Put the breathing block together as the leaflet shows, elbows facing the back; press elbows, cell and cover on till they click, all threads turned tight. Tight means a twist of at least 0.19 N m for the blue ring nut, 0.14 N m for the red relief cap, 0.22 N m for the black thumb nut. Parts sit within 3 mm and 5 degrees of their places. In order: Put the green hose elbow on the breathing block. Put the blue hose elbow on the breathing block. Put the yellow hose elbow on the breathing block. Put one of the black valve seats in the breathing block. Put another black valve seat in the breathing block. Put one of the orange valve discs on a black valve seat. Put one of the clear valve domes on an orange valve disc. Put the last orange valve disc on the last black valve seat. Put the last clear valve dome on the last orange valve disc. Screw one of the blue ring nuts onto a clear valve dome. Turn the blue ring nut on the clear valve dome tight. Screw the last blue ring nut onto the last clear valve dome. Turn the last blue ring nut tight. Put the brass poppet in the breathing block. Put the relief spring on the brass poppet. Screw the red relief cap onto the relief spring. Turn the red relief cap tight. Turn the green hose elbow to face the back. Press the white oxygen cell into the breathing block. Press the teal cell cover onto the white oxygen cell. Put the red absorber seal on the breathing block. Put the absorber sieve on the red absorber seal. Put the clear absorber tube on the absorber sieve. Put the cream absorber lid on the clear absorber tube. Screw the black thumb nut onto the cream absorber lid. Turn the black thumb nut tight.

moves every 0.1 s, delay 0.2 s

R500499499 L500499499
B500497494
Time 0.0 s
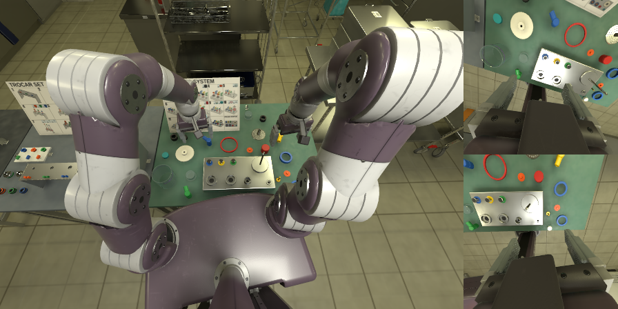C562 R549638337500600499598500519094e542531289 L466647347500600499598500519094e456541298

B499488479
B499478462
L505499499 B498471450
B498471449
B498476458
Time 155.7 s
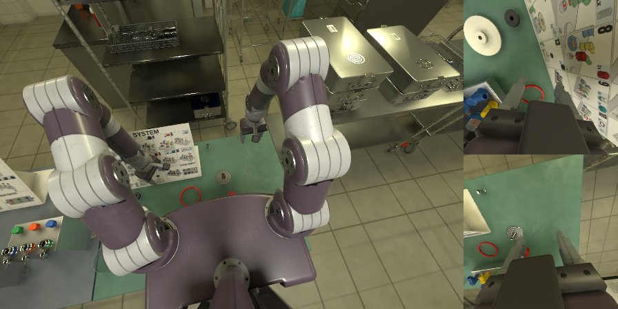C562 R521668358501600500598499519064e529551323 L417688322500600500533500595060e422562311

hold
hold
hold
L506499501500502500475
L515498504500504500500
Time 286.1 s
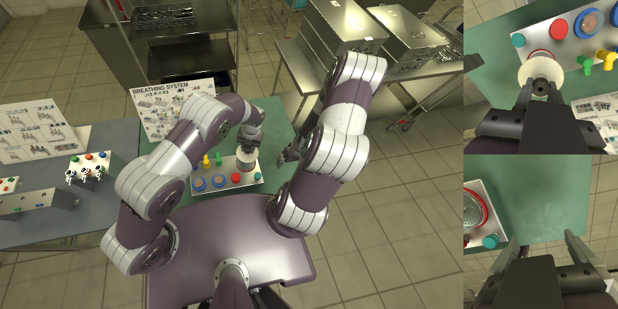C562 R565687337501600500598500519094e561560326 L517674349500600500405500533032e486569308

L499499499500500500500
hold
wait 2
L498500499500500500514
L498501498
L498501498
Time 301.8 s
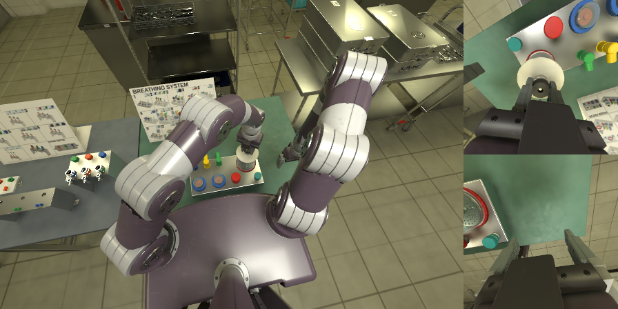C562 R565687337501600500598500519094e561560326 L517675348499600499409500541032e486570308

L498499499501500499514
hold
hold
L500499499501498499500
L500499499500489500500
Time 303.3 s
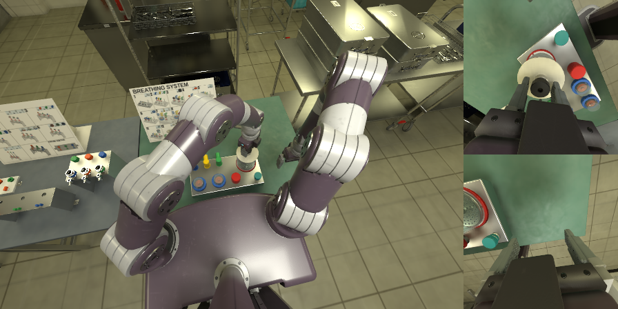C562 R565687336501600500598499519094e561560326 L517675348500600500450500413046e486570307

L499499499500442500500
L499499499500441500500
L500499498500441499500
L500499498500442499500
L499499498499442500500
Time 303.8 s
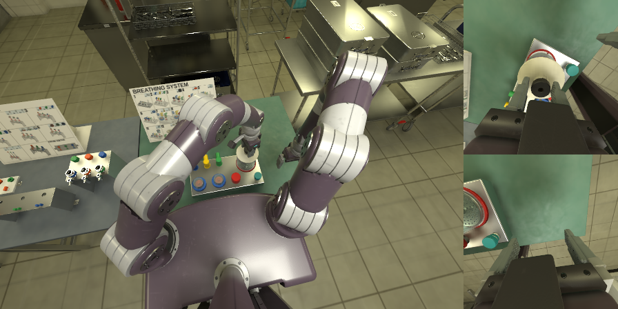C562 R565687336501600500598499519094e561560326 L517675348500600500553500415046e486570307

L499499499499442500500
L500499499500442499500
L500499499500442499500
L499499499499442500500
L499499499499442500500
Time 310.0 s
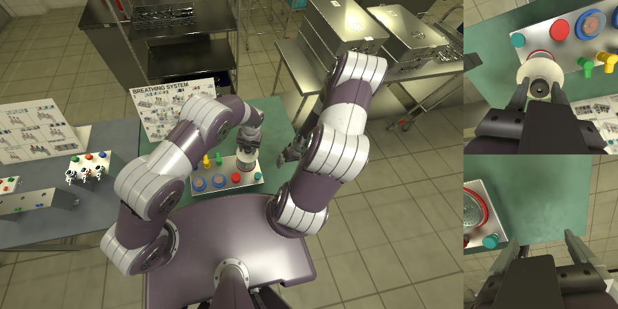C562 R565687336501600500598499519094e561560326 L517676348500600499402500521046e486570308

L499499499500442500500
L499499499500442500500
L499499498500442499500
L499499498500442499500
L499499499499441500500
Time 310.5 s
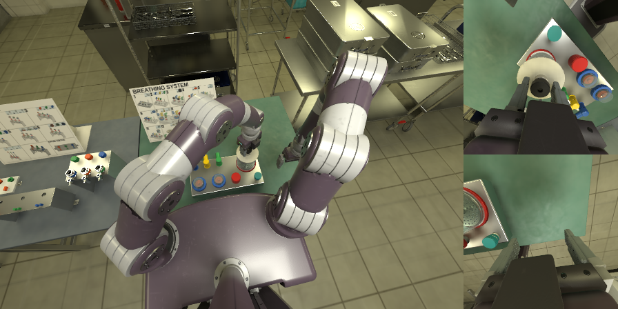C562 R565687336501600500598499519094e561560326 L517676348500600500432500426046e486570307

L499499499499442500500
L500499499499442500500
L500499498500442500500
L499499498500442500500
L499499498500442499500
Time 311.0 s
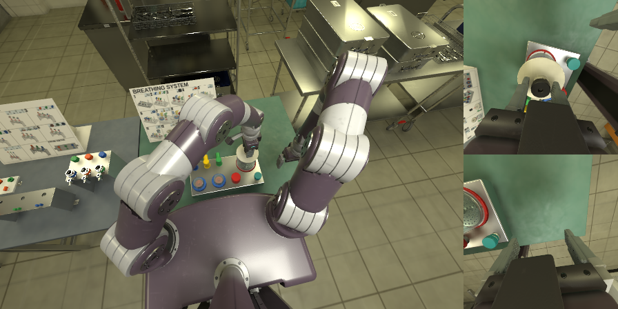C562 R565687336501600500598499519094e561560326 L517676348500600500533500406046e486570307

L499499499499441499500
L500499499499441500500
L500499499499442500500
L500499499500442500500
L499499499500442499500
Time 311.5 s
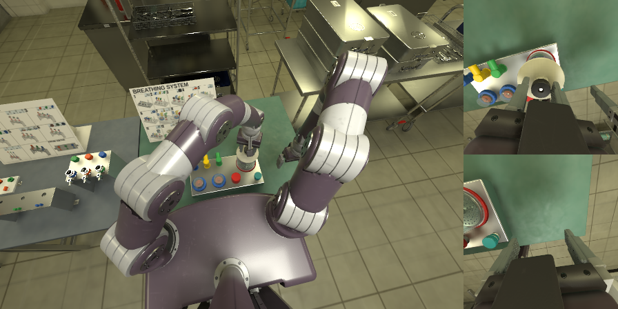C562 R565687336501600500598499519094e561560326 L518676348500600500599500484046e487570307

L499499498500442499500
L499499499500442500500
L499499499500442500500
L500499499500442499500
L499499499500442499500
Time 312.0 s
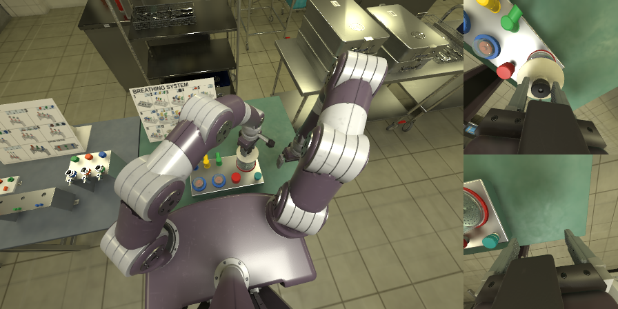C562 R565687336501600500598499519094e561560326 L517676348500600500561500579046e487570307

L499499499499445500500
L499499499499457500500
L499499499500471500500
L499499499501485500500
hold
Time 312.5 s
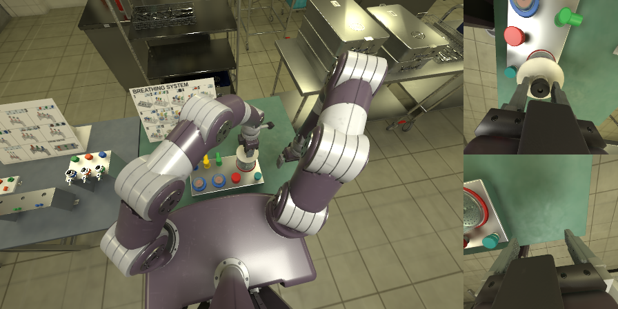C562 R565687336501600500598499519094e561560326 L517675348500600499473501596046e487570308

L500499498500499500500
hold
L499499499
L499499499500501500479
hold
hold
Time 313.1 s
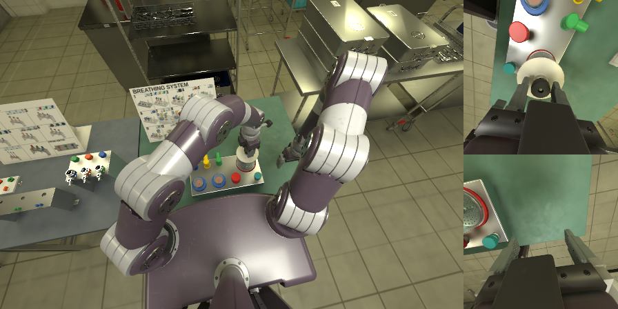C562 R565687336501600500598499519094e561560326 L518675348500600500464500593046e487570307

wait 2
L499499499500500500490
L499499499500501500500
L499499499500509500500
L499500499501521500500
L499500499501537500500
L499500499501549500500
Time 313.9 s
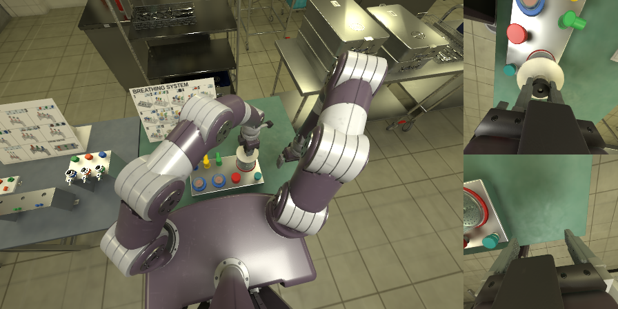C562 R565687337501600500598499519094e561560326 L517675348500600500474500597032e487570308

L499500499501555500500
L499500499501557500500
L499500498501558500500
L499500498501558500500
L499500498501558500500
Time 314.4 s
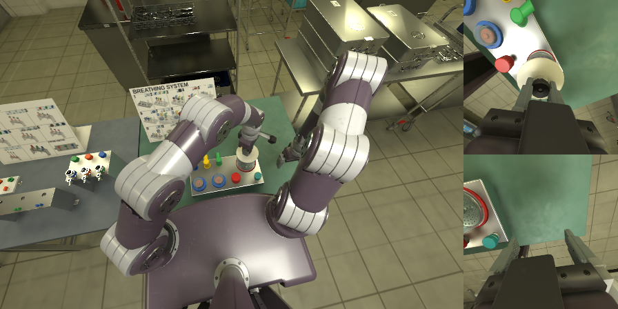C562 R565687336501600500598499519094e561560326 L517676348500600499562501578032e487570308

L499500498501558499500
L499500498501558499500
L499500498501558499500
L498500498501558499500
L498500498501558499500
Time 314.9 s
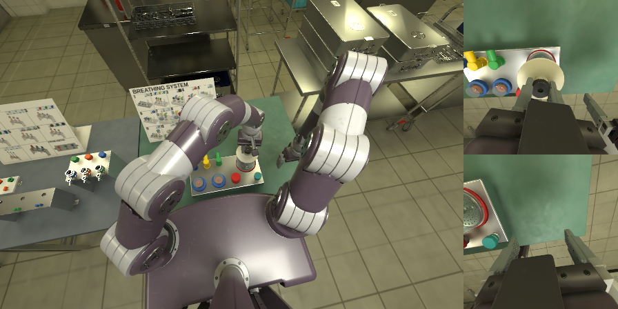C562 R565687336501600500598500519094e561560326 L517676348500600499599500483032e487571307

L498500498501558499500
L498500498501558499500
L498500498501558499500
L498500499501558500500
L498500499501558500500
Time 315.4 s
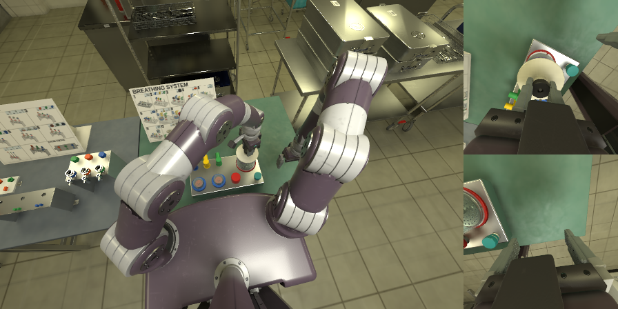C562 R565687336501600500598500519094e560560326 L517676348500600500532500405032e486570307

L498500499501558500500
L498500499501555500500
L498500499501550500500
L498500499501540500500
L498500499501529500500
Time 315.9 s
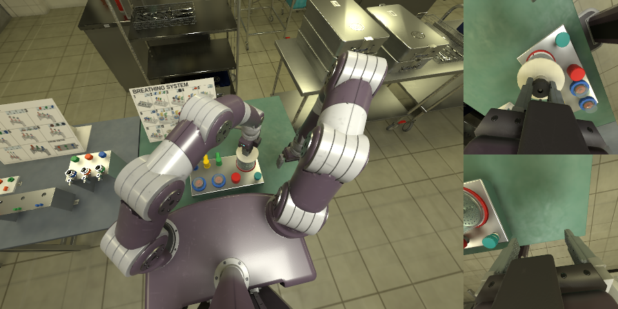C562 R565687337501600500598499519094e561560326 L517676348500600499438500422032e486571308

L499500499501519500500
L499500498500512500500
L499499498500507500500
hold
hold
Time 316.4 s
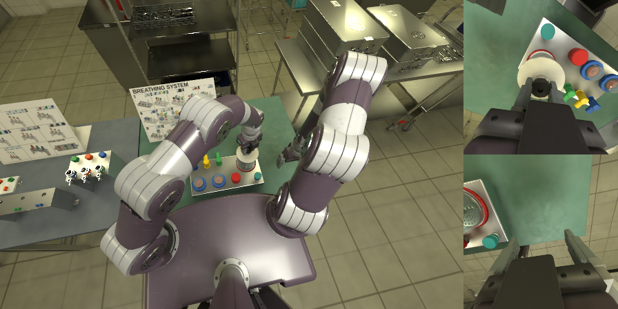C562 R565687336501600500598500519094e561560326 L517676348500600499414500450034e486571308

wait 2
L499499498501502500540
L499499498501502500540
L499499498500502500540
L499498499500501500526
L500493500
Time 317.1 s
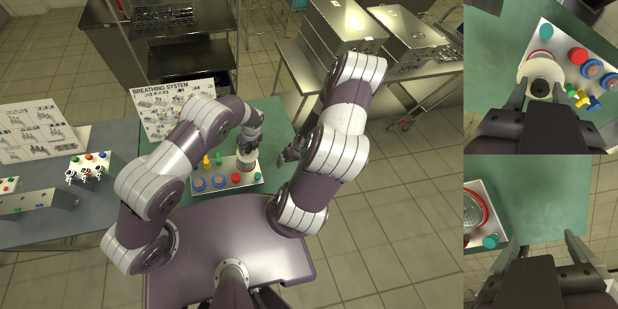C562 R565687336501600500598499519094e561560326 L517676348500600500413500451068e486570307

L499487499
L498480498500499499500
L494476497500496500500
L483479493500486500500
L472486490500476500500
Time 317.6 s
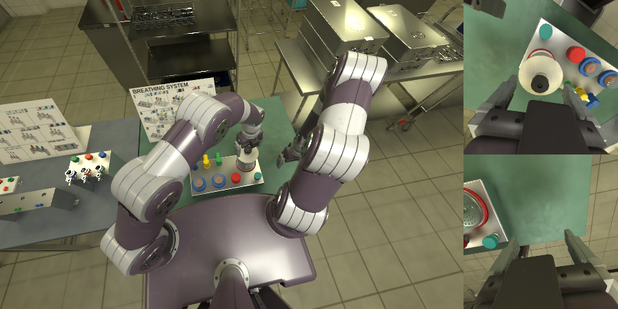C562 R565687336501600500598500519094e561560326 L517671348501600500412500452094e485567306

L462492487500469500500
L456494485499464500500
L453496484499462500500
L452497483500461500500
L452498483500461500500
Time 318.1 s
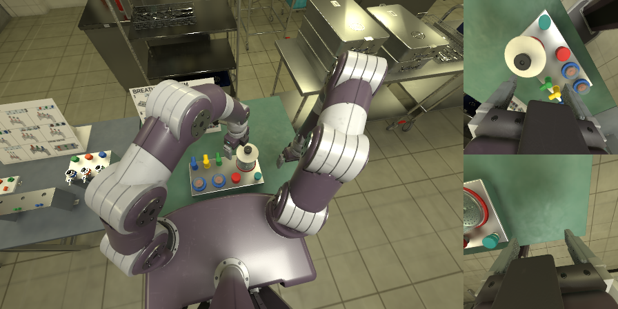C562 R565687336501600500598500519094e561560326 L502664343501600500442501419094e476557301

L452498483499461501500
L452499483499461501500
L452499483499462501500
L452499483500462500500
L452499483500461501500
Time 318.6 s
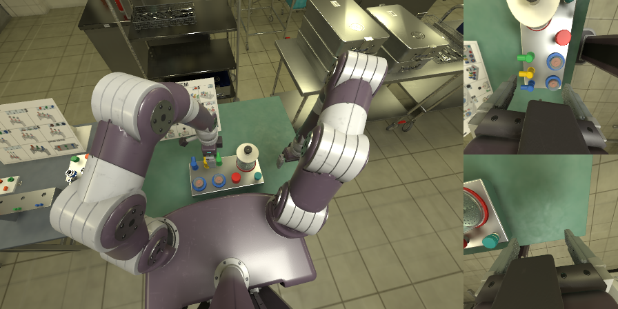C562 R566687337501600500598500519094e561560326 L477663335501600501510501400094e462549296

L452499483499461501500
L452499483499461501500
L451499483499461500500
L451499483500462501500
L451499483500462501500
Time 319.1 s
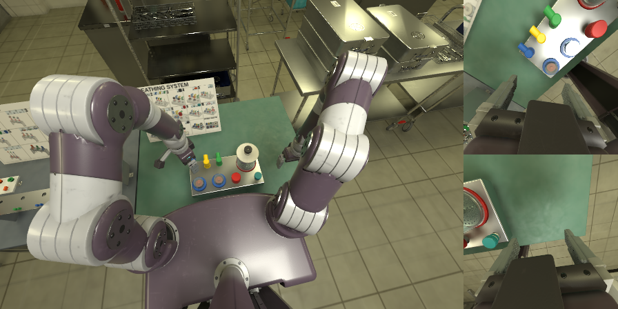C562 R566687337501600500598499519094e561560327 L453663327501600501572500431094e450545291

L453499482499462501500
L456499484499464501500
L461499486499469501500
L471499490500477501500
L482499493500486501500
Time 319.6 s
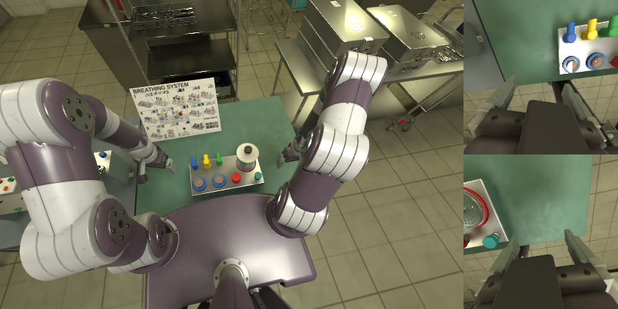C562 R566687337501600500598499519094e561560327 L429662319501600501600499492094e437543287

L492499496500493501500
hold
hold
L499500499
hold
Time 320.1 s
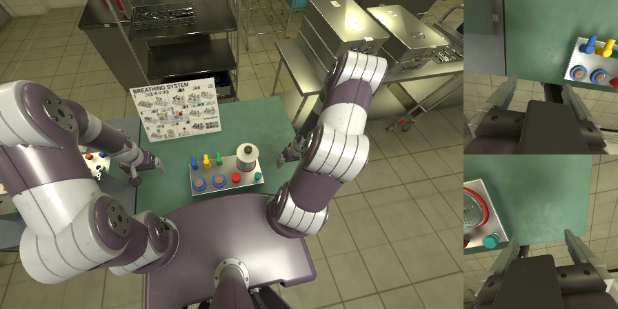C562 R566687337501600500598499519094e561560327 L420662316500600501599499517094e433543285

hold
L500499499
hold
hold
hold
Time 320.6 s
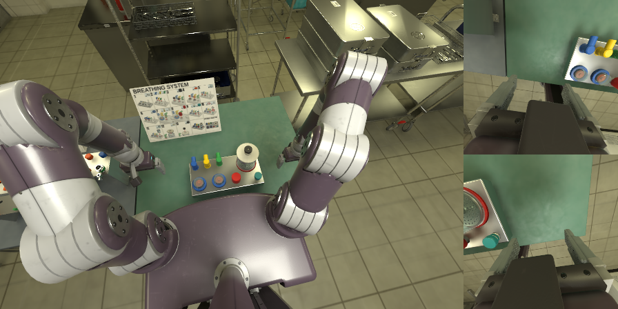C562 R566687337501600500598499519094e561560326 L420662316500600501599500516094e433543285

hold
hold
hold
hold
hold
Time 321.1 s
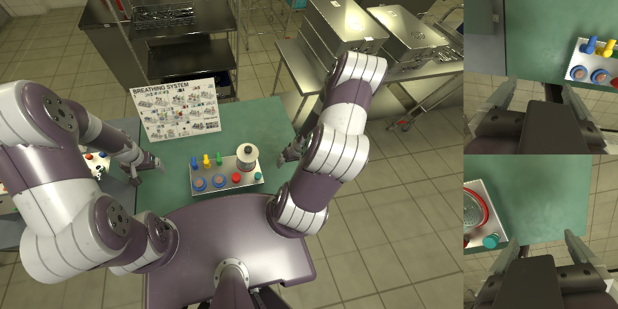C562 R566687337501600500598499519094e561560326 L420662316500600501599500516094e433543285

done
